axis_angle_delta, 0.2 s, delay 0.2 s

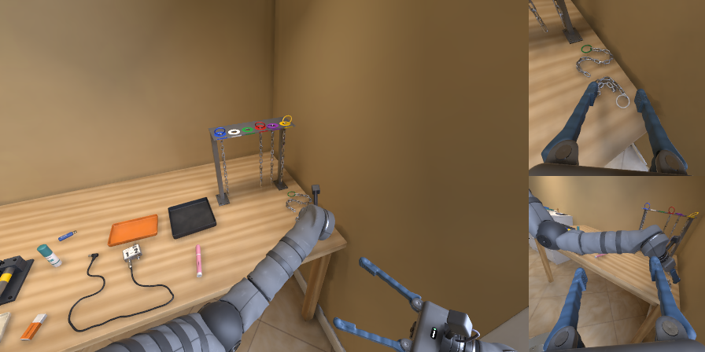R 381 -121 219, 45 88 -13, 86 -39 33, 124. L 729 -52 88, 76 -6 -64, -9 -100 -1, 75. Camera 106 17 702, 79 16 -59, 20 -98 0

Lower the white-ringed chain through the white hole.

right position: 0.0 0.0 0.0
left position: 0.1 -2.6 -2.4; rotation: -0.14 -0.06 -0.99 1.2
